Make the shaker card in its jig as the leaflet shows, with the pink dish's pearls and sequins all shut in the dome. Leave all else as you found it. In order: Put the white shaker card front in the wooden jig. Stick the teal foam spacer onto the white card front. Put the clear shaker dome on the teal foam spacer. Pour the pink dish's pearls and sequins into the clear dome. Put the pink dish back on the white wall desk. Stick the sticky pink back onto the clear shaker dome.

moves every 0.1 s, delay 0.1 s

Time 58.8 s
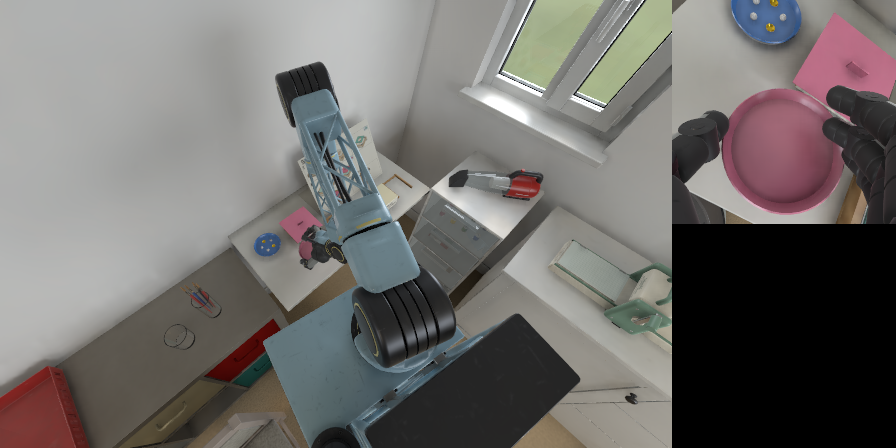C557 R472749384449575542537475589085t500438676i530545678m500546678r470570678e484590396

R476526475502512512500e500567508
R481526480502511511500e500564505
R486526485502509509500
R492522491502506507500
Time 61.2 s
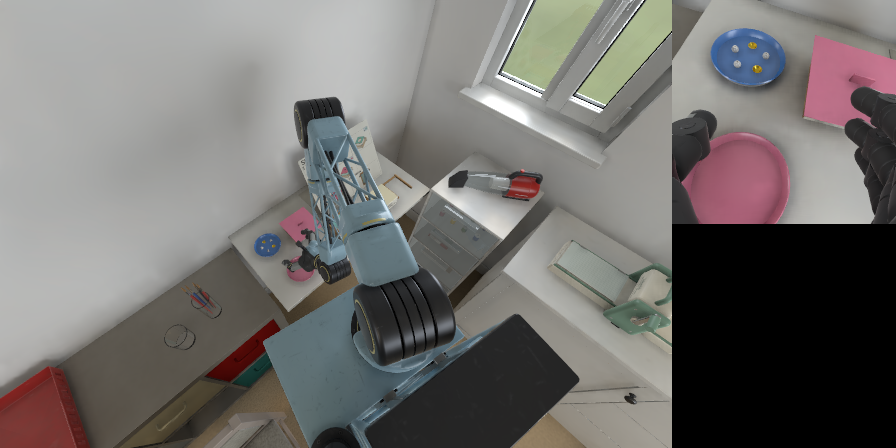C557 R461753389445559559563483576121t500425676i530569679m500570678r470585678e490612401

R501483547501502501500t500488500i500512500m500512500r500503500
R501486547500502501500t500493501i500510500m500510500r500501500e512470498
R501490544500502501500t500495500i500506500e509476498
R501496536t500499500
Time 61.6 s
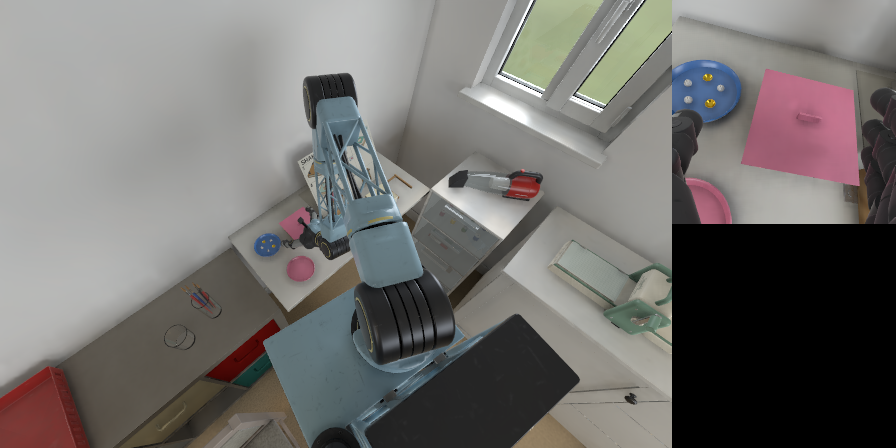C557 R462746410446558561566485574148t500413676i530585678m500585678r470590678e497597402

R501502526501501500500
R501503514
hold
hold
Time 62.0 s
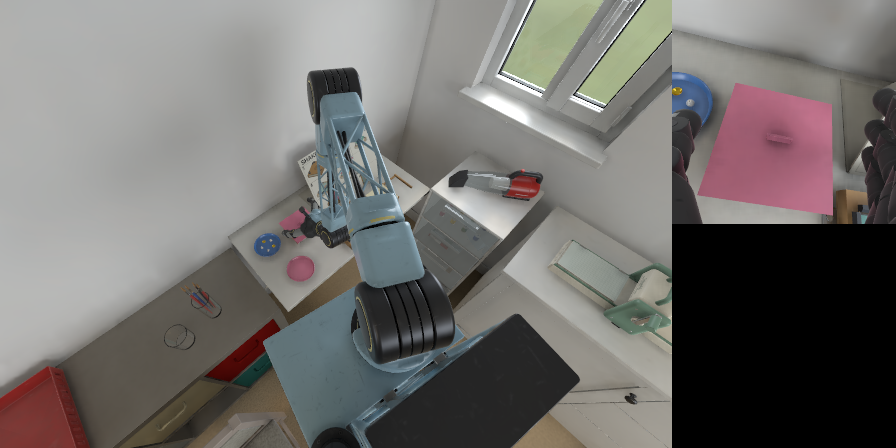C557 R463746419446557562567484573150t500412676i530585678m500586678r470591678e499594401

hold
R496505504
R493510508
R493514508r500499500
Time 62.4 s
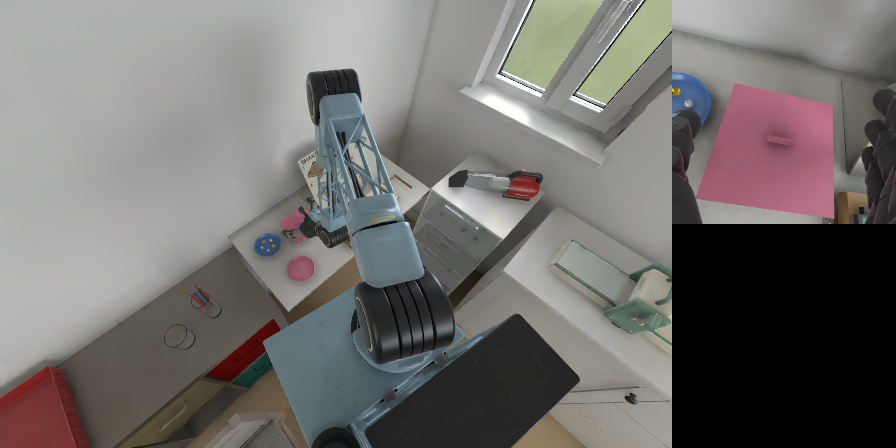C557 R461747420446557562567484573150t500412676i530585678m500586678r470591678e499595402

R496516504r500498500
R499515502r500497500
R500512500r500497500
R500510500r500497500
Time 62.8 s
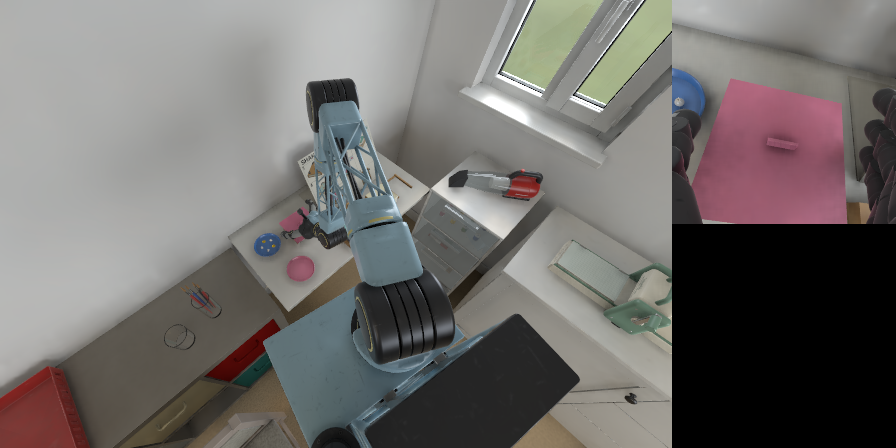C557 R460754422446557562567484573150t500412676i530585678m500586678r470588678e498601402

R500508500
R500505499
hold
R500500500
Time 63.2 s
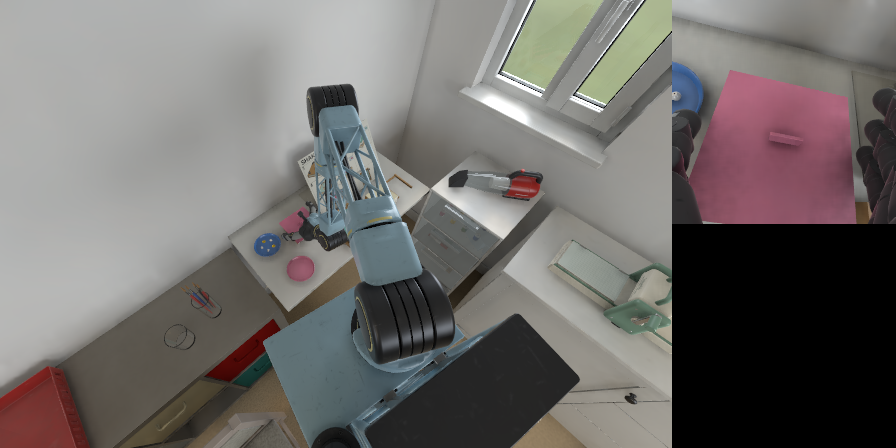C557 R460757422446557562567484573150t500412676i530585678m500586678r470585678e498605403

hold
Rt500501500i500499500m500499500r500499500
Rt500505500i500495500m500495500r500496500
Rt500508500i500492500m500492500r500492500
Rt500510500i500490500m500490500r500490500
Rt500509500i500490500m500490500r500490500
Ri500489500m500489500r500502500
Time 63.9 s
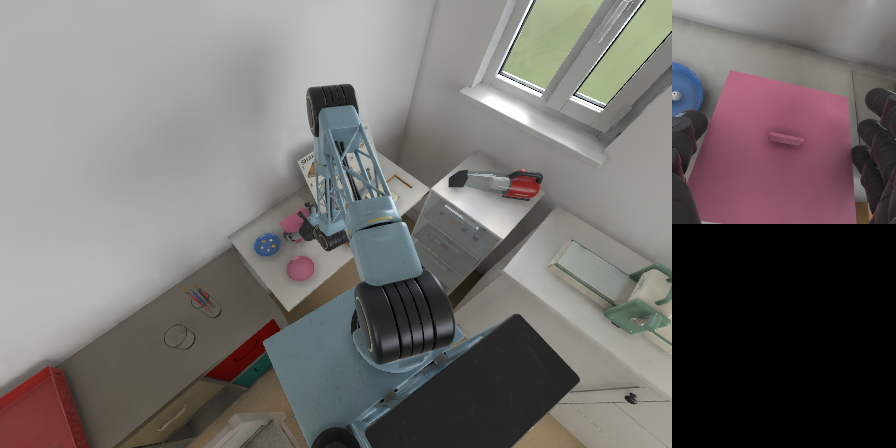C557 R460757422446557562567484573135t500420676i530577678m500578678r470578678e498605403

Rt500495500i500489500m500489500
Ri500489500m500489500
Rt500498500i500501500m500501500r500499500
Rt500507501i500501500m500502500r500496500
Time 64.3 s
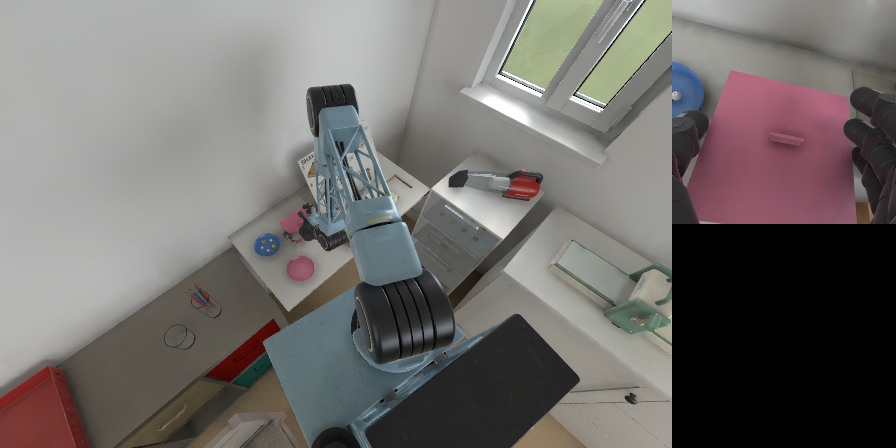C557 R460757422446557562567484573123t500418676i530564678m500565678r470580678e498605403

Rt500505500i500499500m500499500r500499500
Rt500506500
Rt500502500i500496500
Rt500502500i500496500m500496500
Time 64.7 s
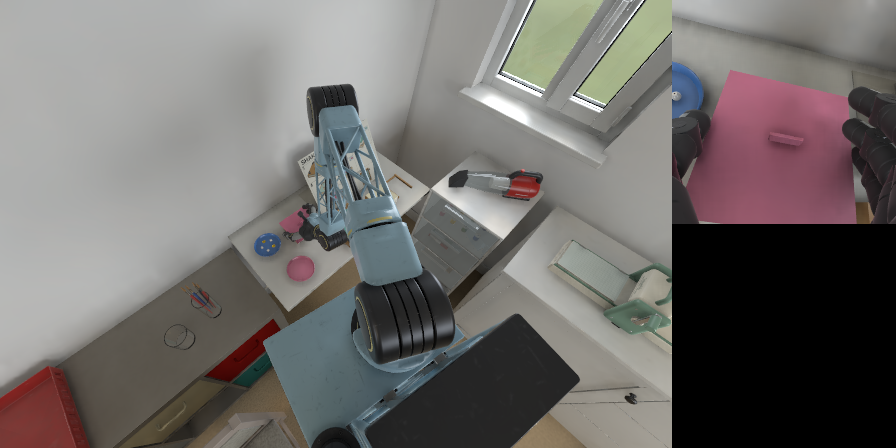C557 R460757422446557562567484573119t500421676i530563678m500564678r470579678e498605403

Ri500496500m500496500
Rm500496500
Rt500506501i500501500m500501500r500499501
Rt500508501i500501500m500501500r500498501
hold
Rt500508501i500498500m500499500r500496500
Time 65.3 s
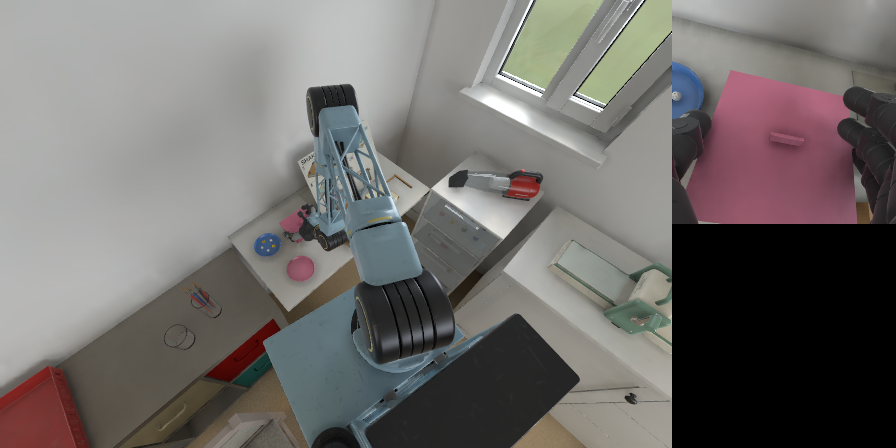C557 R460757422446557562567484573114t500423676i530560678m500561678r470580678e498605403

Rr500494501
Rr500493501
Rm500499500
R501498500
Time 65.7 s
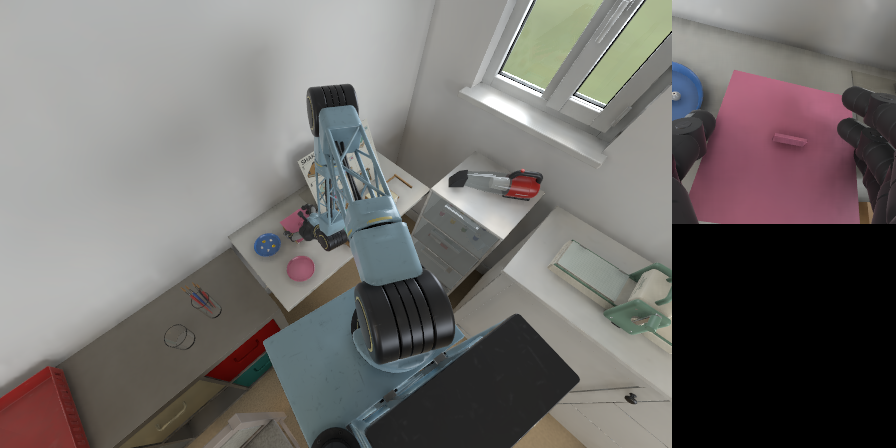C557 R460757422446557562567484573111t500425676i530558678m500560678r470581678e498605403

R506489499e502489499
R514480498e508481499
R529482496e519483502
R542488496e526491504
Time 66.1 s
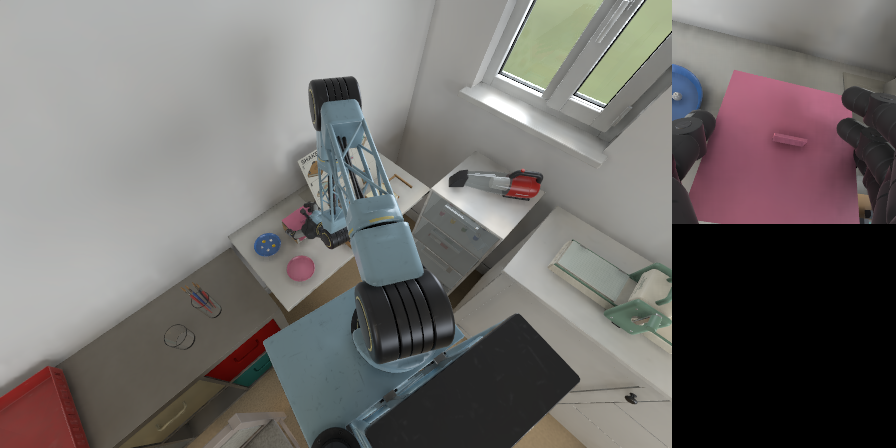C557 R464751422447557562567484573111t500425676i530558678m500560678r470581678e500600403

R549495497500500501500e530500505
R550499499
R550503501
R550504502
